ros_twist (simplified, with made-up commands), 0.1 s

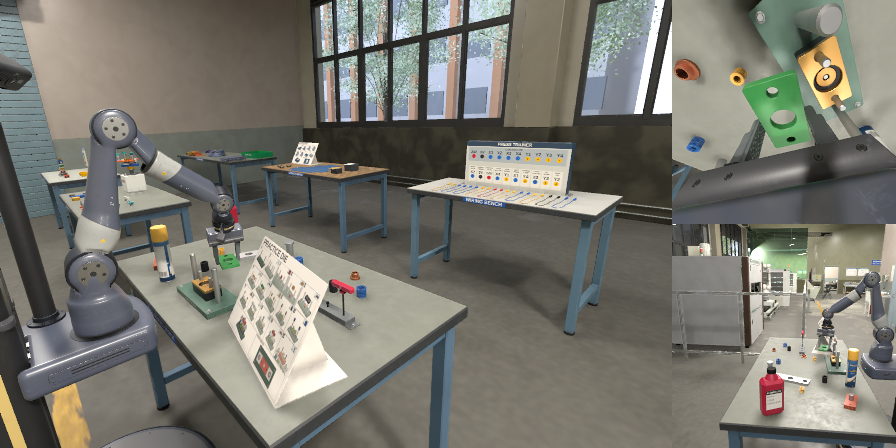R 442 23 130, 8 24 -97, -96 26 -1, 58. Base. Camera -31 -1090 580, 63 72 -29, 75 -67 -4

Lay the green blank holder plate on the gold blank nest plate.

twist: {linear: {x: -0.190, y: 0.041, z: 0.018}, angular: {x: 0.02, y: 0.01, z: 0.65}}
gripper: {position: 0.049}
cmd_vel: {linear: {x: 0.000, y: 0.000}, angular: {z: 0.00}}
